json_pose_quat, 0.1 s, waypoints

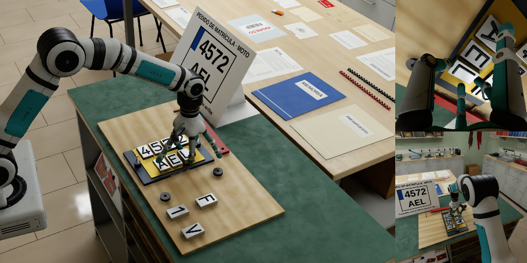R 632 59 899, -4 -5 -100, 17 98 -6, 53, tips 0 -36 146, 100 -32 140, 21 31 146, -17 24 145, -94 -30 143. Base. Camera 199 -1145 1990, 28 73 -62, 94 -35 1
{"arm": {"position": [0.632, 0.059, 0.899], "rotation": [0.019, -0.086, -0.996, 0.029], "gripper": 0.053, "thumb": [0.000, -0.036, 0.146], "index": [0.100, -0.032, 0.140], "middle": [0.021, 0.031, 0.146], "ring": [-0.017, 0.024, 0.145], "little": [-0.094, -0.030, 0.143]}, "base": [0.000, 0.000, 0.000]}

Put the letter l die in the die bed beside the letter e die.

{"arm": {"position": [0.631, 0.063, 0.894], "rotation": [0.023, -0.086, -0.996, 0.016], "gripper": 0.038, "thumb": [0.000, -0.031, 0.145], "index": [0.101, -0.033, 0.140], "middle": [0.018, 0.023, 0.144], "ring": [-0.018, 0.025, 0.145]}, "base": [0.001, 0.000, 0.000]}
